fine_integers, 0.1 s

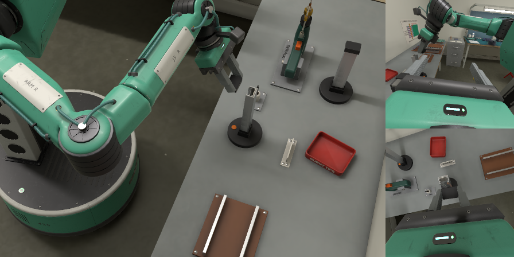R 639 -161 224, 50 -14 -85, -26 -96 0, 38. L 519 81 287, -15 -99 -7, -98 15 -10, 110. Camera 663 -932 1157, -9 55 -83, 99 17 1
63909,-16111,22402,29296,-3912,8273,3761,51859,8057,28717,10922,-13970,11392,11000

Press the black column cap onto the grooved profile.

64968,-15271,22990,29494,-3184,8580,2773,51855,8038,28724,10921,-13982,11398,11000
